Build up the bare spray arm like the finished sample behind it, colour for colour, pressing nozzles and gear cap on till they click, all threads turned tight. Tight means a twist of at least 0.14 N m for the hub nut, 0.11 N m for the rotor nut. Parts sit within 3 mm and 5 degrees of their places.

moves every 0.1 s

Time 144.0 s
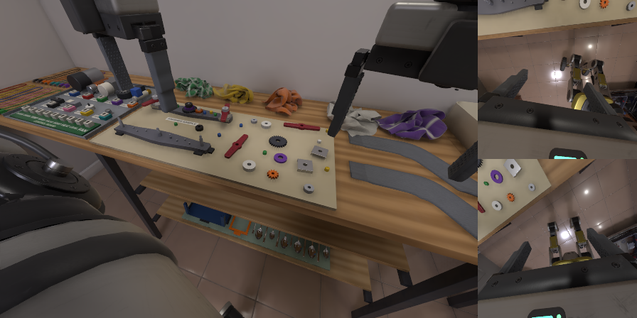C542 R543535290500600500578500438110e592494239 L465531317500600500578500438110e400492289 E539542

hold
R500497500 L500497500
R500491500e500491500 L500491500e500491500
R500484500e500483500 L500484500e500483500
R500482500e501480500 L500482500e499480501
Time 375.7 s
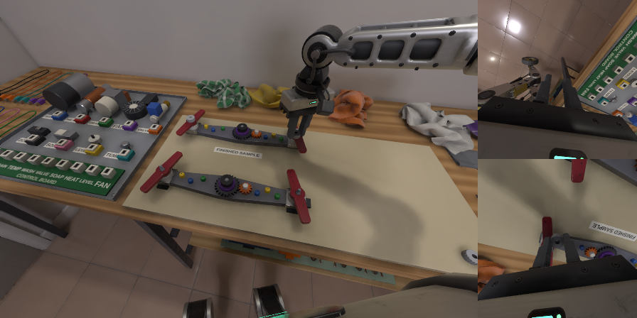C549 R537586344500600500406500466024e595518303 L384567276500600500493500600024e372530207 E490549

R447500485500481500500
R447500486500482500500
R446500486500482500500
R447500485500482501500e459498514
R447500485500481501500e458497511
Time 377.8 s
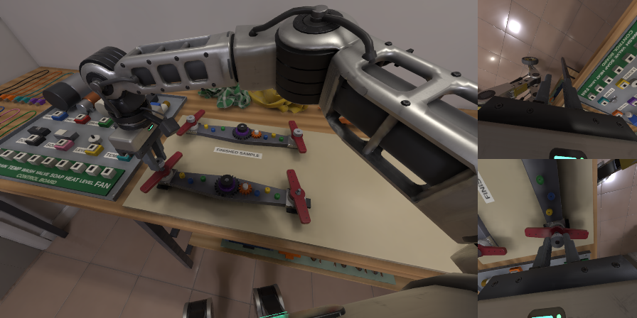C549 R452587320500600500480500402024e522523308 L384567276500600500493500600024e372530207 E490549

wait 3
R500502501
R500504501
R500506500
R500506500
R500507500
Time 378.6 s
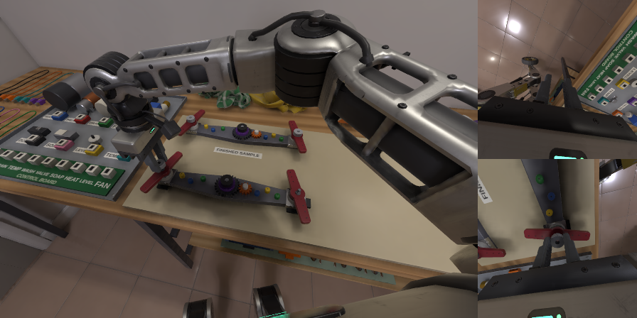C549 R452590320500600500480500402024e522524309 L384567276500600500493500600024e372530207 E490549

R500507500
R500506500
R500504500
hold
hold
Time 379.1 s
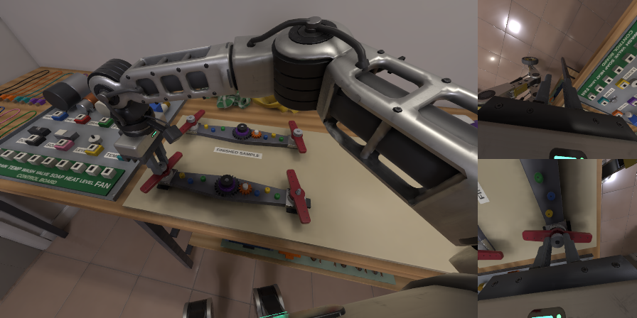C549 R451592320500600500480500402024e522525309 L384567276500600500493500600024e372530207 E490549

R500502500500500500513
hold
hold
hold
R500498500
R503494500
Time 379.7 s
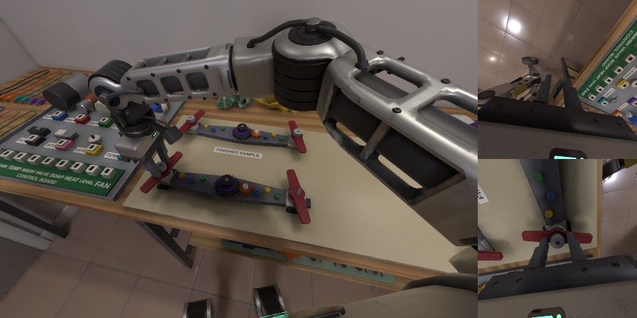C549 R452592320500600500480500402037e522526308 L384567276500600500493500600024e372530207 E490549

R508490500500499500500
R521488501500496500500
R536489501500493500506
R548492501500491500500
R553495501499489500500
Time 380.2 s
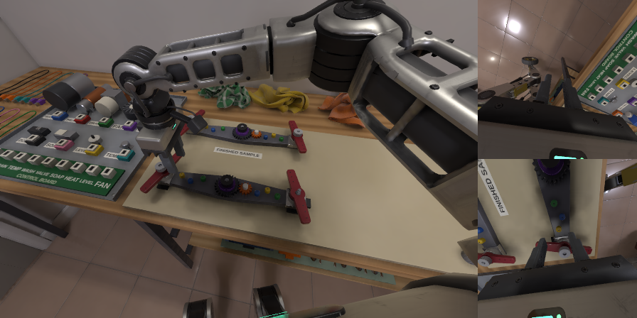C549 R465587320500600501489501401043e537521313 L384567276500600500493500600024e372530207 E490549

R555499500499488499500
R556500499500488499500e553493503
R556500498500488500500e553494499
R556500498499488500500e554496495
R556501497499488499500
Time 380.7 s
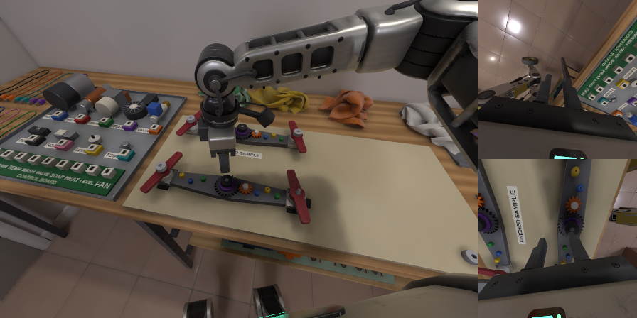C549 R495587320499600500511500401043e566518314 L384567276500600500493500600024e372530207 E490549

R555500495500488499500
R555500493500488499500
R555500492500488499500
R555501491499489500500
R554500490499489500500
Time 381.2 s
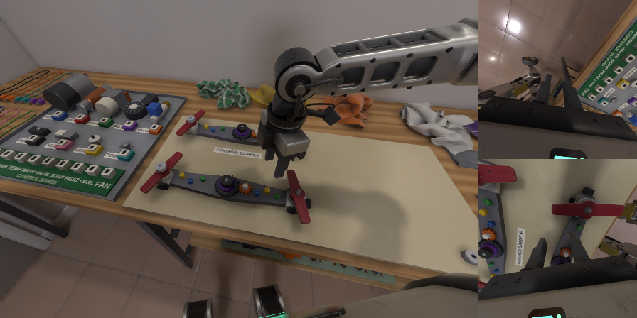C549 R524587316499600500532500405043e595519304 L384567276500600500493500600024e372530207 E490549

R554500487500488499500
R553500485500488499500e545505458
R553500483500488499500e543507452
R552500482500488500500
R552500481500488500500
